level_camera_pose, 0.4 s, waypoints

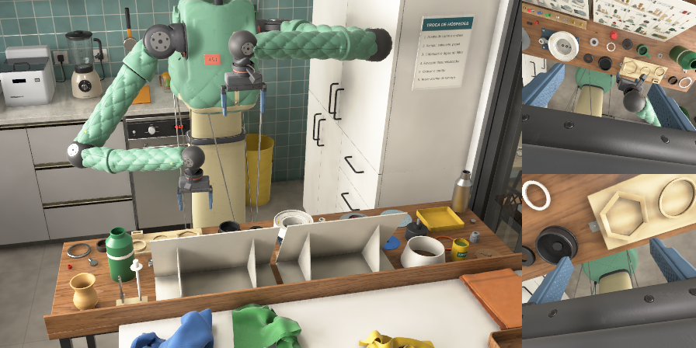R -242 1127 1802, 0 100 0, -100 0 -10, 101. L -50 665 1638, 0 100 0, -97 0 -23, 110. Base. Camera 2081, 0 48 88, 100 -1 0
R440782700500600500400500490101 L488666660500600500403500477110 B500500500

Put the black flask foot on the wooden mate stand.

R471802708500600500400500494101
